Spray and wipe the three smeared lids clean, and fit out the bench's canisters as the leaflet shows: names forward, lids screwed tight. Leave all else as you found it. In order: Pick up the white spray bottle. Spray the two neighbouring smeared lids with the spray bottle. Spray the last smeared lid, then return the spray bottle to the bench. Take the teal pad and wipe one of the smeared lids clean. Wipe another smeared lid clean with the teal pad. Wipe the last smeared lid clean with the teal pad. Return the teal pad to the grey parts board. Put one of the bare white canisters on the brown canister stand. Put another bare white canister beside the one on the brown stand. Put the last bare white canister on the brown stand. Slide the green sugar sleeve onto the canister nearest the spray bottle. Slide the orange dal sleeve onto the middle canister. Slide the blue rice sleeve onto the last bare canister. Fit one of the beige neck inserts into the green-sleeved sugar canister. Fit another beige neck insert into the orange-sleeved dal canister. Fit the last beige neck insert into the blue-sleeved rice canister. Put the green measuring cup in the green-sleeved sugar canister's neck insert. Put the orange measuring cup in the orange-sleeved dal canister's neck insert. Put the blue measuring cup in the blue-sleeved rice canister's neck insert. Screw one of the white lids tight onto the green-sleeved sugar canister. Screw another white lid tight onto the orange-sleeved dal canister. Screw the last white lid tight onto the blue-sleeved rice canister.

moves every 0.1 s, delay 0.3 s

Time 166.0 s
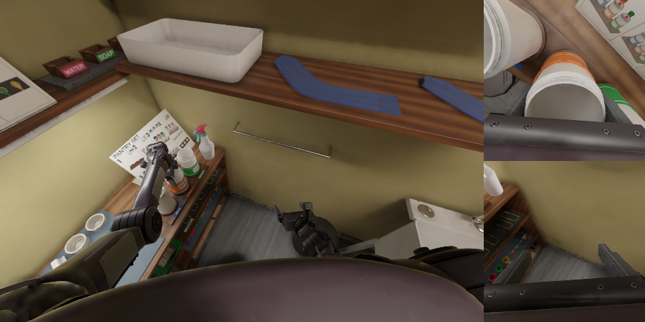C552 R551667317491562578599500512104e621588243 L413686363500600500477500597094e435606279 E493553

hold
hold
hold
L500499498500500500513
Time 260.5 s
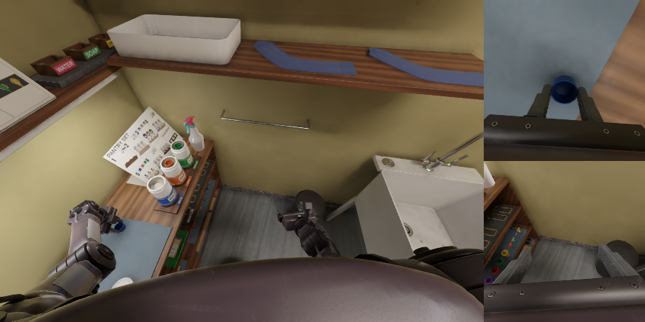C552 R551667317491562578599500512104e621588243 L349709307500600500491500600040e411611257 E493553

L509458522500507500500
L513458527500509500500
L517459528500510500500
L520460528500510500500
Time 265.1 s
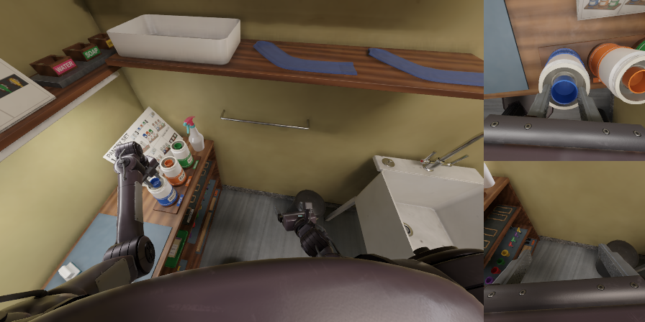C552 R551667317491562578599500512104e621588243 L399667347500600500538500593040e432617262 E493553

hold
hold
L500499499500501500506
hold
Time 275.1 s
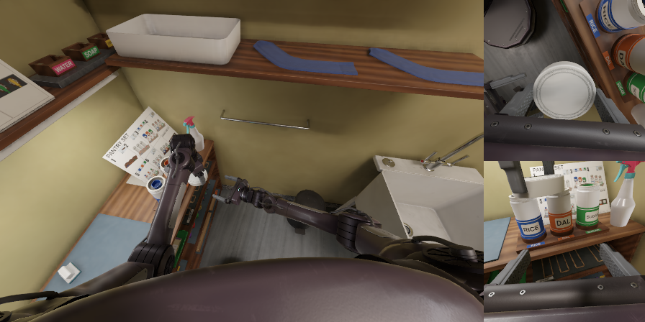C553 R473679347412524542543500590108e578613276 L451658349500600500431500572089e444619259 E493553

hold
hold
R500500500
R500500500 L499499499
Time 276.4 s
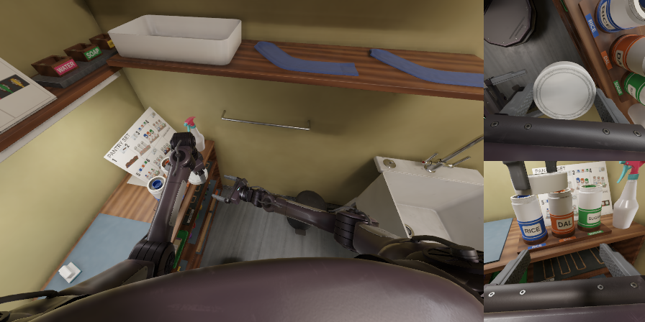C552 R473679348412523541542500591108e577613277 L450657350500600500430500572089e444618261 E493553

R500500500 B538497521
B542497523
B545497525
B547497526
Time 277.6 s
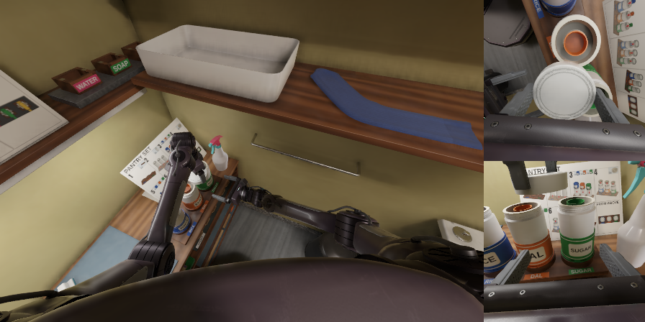C553 R473679348412524541542500591108e577613273 L451657350500600500430500572089e445618258 E493553

B520498511
B513499507
B506500503
hold
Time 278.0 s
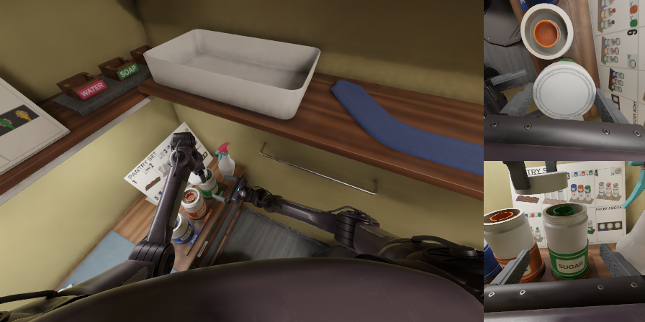C553 R473679347412524541542500591108e578613274 L451657349500600500430500572089e445618258 E493553

hold
hold
hold
hold
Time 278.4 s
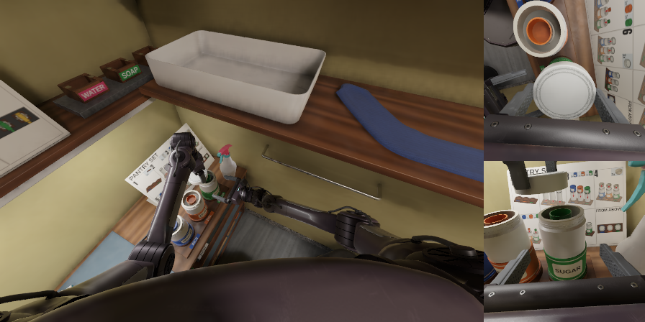C553 R473679347412524541542500591108e577613276 L451657349500600500430500572089e444618259 E493553

hold
hold
hold
hold
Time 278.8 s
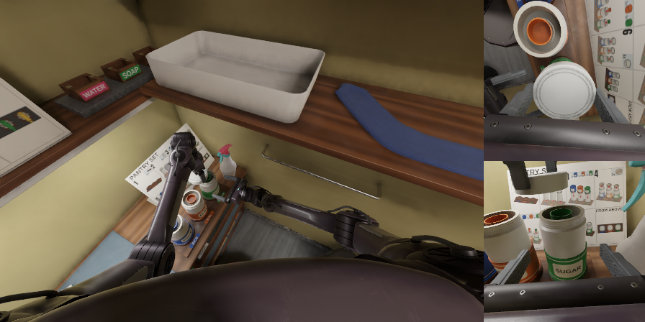C553 R473679348412524541542500591108e577613277 L451657350500600500430500572089e444618261 E493553

hold
hold
hold
hold
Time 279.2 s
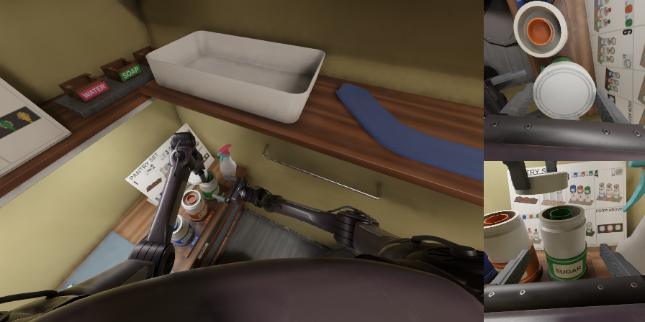C552 R473679348412524541542500591108e577613277 L451657350500600500430500572089e444618261 E493553

hold
L500496498
hold
R500499499
L500499499
hold
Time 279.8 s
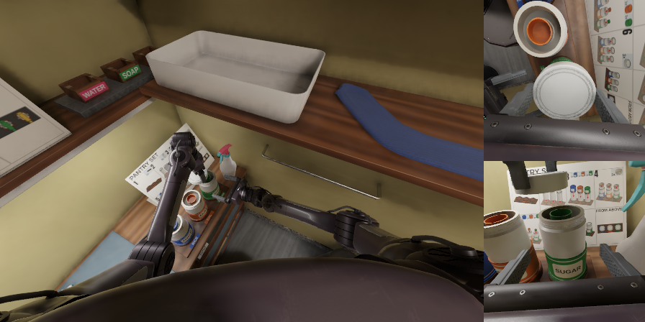C553 R473679348412524541542500591108e577613277 L451657350500600500430500572089e444618260 E493553

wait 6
L500500499
hold
L500500498
hold
hold
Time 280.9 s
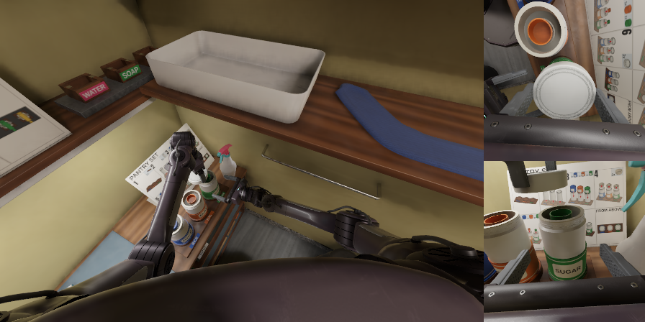C553 R473679348412524541542500591108e577613277 L451657350500600500430500572089e444618261 E493553

R490501503 L506502503
R481503507 L512504508
R475504509 L515506510500499500500
R476506509 L514507509
R480504507 L510510506
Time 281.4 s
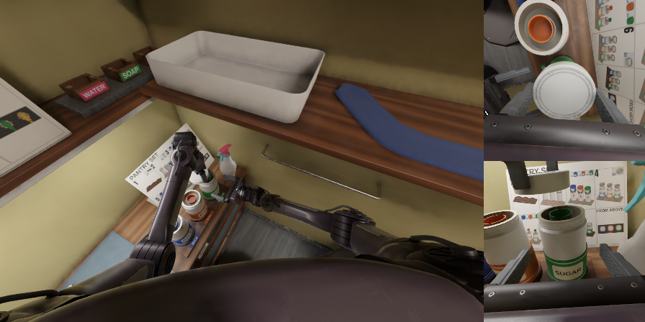C552 R470680349412523541542500591108e575614278 L453658351500600500430500572089e445618261 E493553

R486502505 L504513501
R491501503 L501512499
R493501502 L501509498
R494501502 L501507498
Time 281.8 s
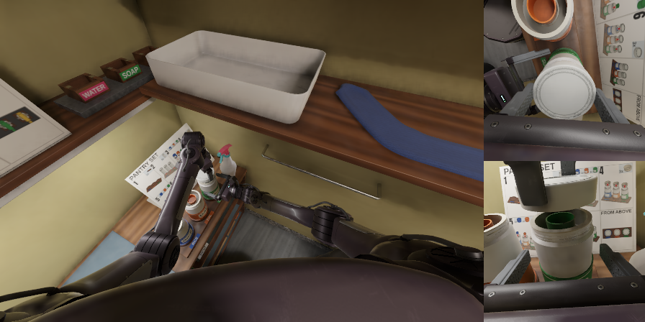C553 R461682353412523541542500591108e563614280 L458662354500600500430500571089e448616264 E493553

R493500502 L500507499
R494501502 L500507499
R494501502 L500506499
R497500501
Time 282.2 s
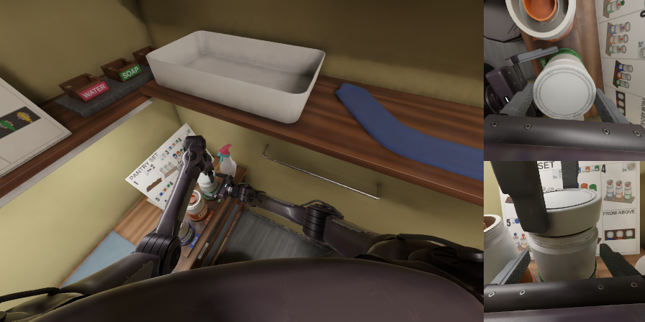C553 R457683355412523541542500591108e557614282 L458666355500600500430500571089e448616264 E493553

L500500499
hold
hold
hold
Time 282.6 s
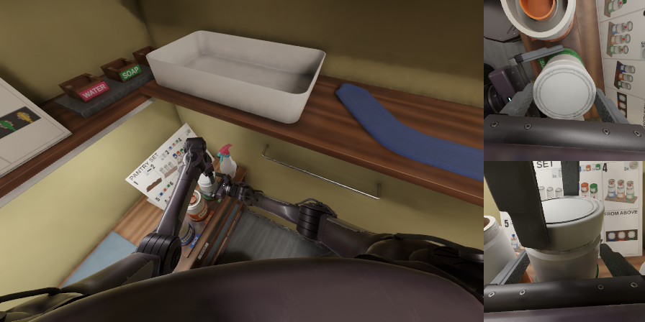C553 R455684356412524541542500591108e552613282 L458668355500600500430500571089e449616264 E493553

hold
hold
R501498499
hold
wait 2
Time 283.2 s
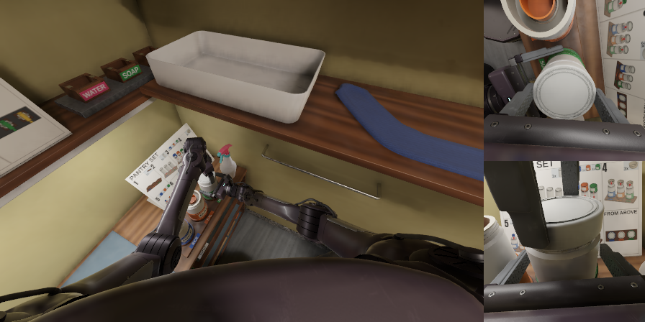C553 R455684356412524541542500591108e552613283 L458668355500600500430500571089e449616264 E493553

R500499498500500500460 L500501499500508500500
R500499498500500500460 L500502499500518500500
R500499499500500500460 L500502498500532500500
L500502498500545500500
R500498499500500500460 L500502498500551500500
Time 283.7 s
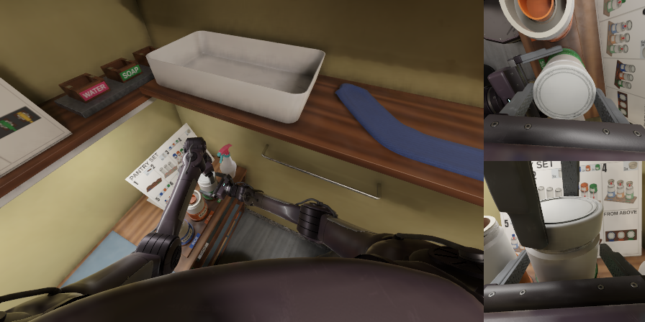C553 R455684356412524541542500591108e553613283 L458668355500600500433500574089e448616264 E493553

R500498498500500500490 L500502498500551500500
R500498498500500500490 L500502498500552500500
R500498498500499500490 L500502498501552500500
R500498498500499500490 L500502498501552500500
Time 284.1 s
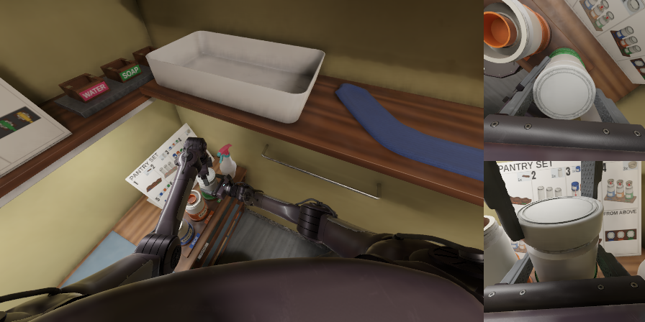C553 R455684356412524541543500591089e553613283 L458668355500600500487500599089e448616264 E493553

L500502498500552500500
R500498499500500500500 L500502498500552500500e496493512
L500501498500552500500
L500501498501552500500
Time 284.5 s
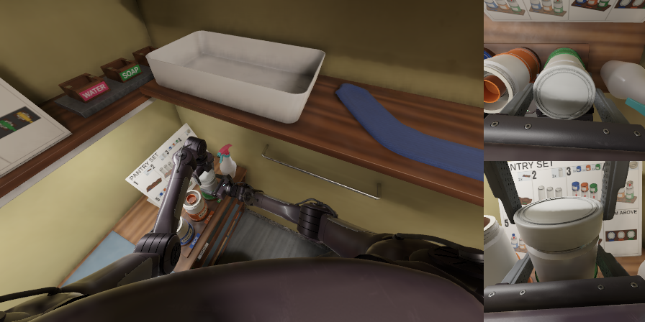C553 R455684356412524541542500591088e553613283 L458668355501600500560500580089e448616265 E493553

L501501498501552500500
L501501498500552500500
L501501499500552500500
L500501498500552500500
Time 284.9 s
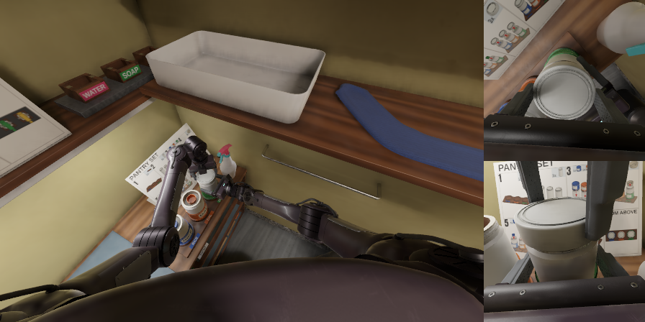C553 R455684356412524541542500591088e553613283 L458669355501600500599499514089e447614269 E493553

L500501498501552500500
L500501498501552500500e492494508
L500500498500552500500e496498503
L500500498500552500500e497499501
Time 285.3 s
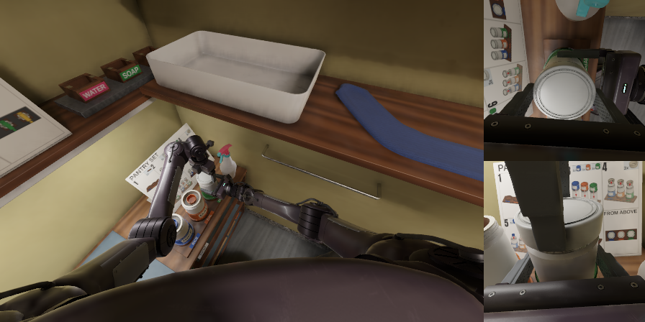C553 R455684356412524541542500591088e553613283 L458669355500600500581500441089e445610274 E493553

L500500498501552500500e497498502
L500500498500552500500e497499502
L500500498500551500500e497498503
L500500498500551500500e497498502
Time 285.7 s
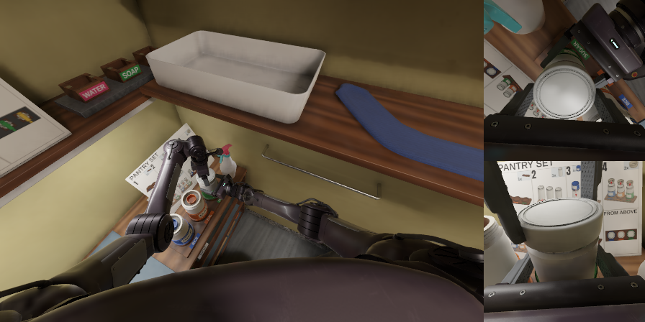C553 R455684356412524541542500591088e553613282 L458669355500600500516500401089e443609275 E493553

L500500498500552500500e497498503
L500500498500552500500e498498502
L500499498500552500500e498498502
L500499498500551500500e497497503
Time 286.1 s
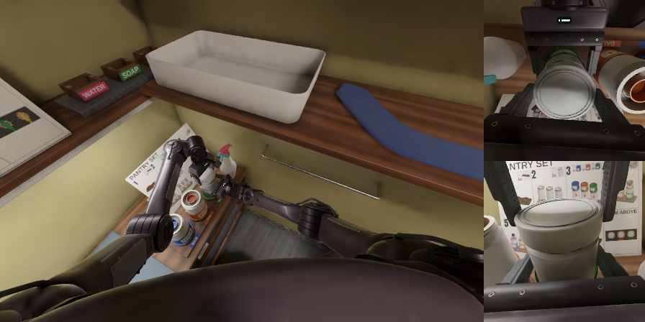C553 R455684356412524541542500591088e553613282 L458669355500600500442500419089e443609275 E493553

L500499498500551500500e498498503
L501499498500551500500e498497504
L501499498500552500500e497497504
L501499498500552500500
